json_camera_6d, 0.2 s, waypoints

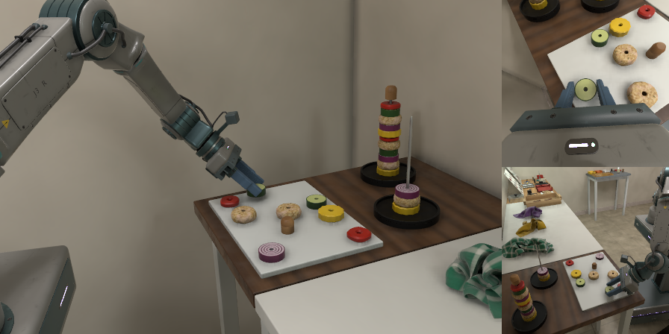R 13 42 1135, 75 65 16, -12 36 -92, 42. Camera 494, -6 -93 -36
{"arm": {"position": [0.013, 0.042, 1.135], "rotation": [0.655, -0.671, -0.347, -0.116, 0.365, -0.924], "gripper": 0.042}}

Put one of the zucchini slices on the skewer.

{"arm": {"position": [0.025, 0.014, 1.114], "rotation": [0.656, -0.671, -0.345, -0.113, 0.365, -0.924], "gripper": 0.040}}
